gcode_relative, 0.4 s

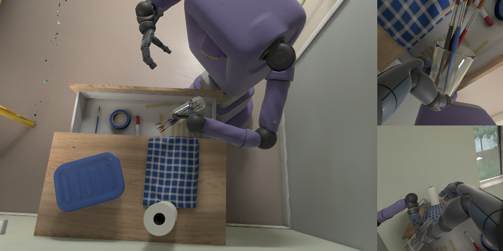R 425 -31 259, -14 88 -46, 91 30 28, 83, tips 17 -11 104, 26 92 107, 7 92 107. L 411 157 76, -53 -74 -41, -19 -37 91, 54, tips 17 -7 106, 26 -76 107, 7 -76 107. Camera 653 462 1143, -17 -22 -96, -81 59 0

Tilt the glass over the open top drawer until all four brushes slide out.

T2 G91 G1 X-21.1 Y-29.2 Z-29.3 A0.0 B4.9 C-0.1 S39.2
